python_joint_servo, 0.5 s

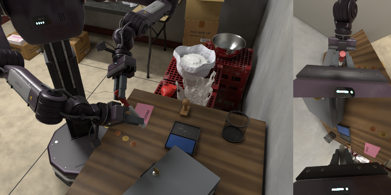R joints 67 -7 -38 31 -68 -6 -38, 636 169 161, 6 83 -56, -61 -41 -68, 18. L joints 56 66 -60 125 -32 -32 -137, 572 133 238, 79 -39 -47, -61 -41 -68, 18. Torso joints 809. Camera 1149 -20 783, -67 29 -68, 40 92 -1
right.servo_j([1.177, -0.115, -0.658, 0.538, -1.195, -0.107, -0.656])
right.gripper.move(0.018)
left.servo_j([0.973, 1.151, -1.045, 2.180, -0.560, -0.557, -2.397])
left.gripper.move(0.018)
torso.move(0.809)

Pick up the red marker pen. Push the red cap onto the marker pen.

right.servo_j([1.177, -0.115, -0.658, 0.539, -1.196, -0.107, -0.656])
right.gripper.move(0.000)
left.servo_j([0.936, 1.146, -1.071, 2.113, -0.474, -0.522, -2.489])
left.gripper.move(0.000)
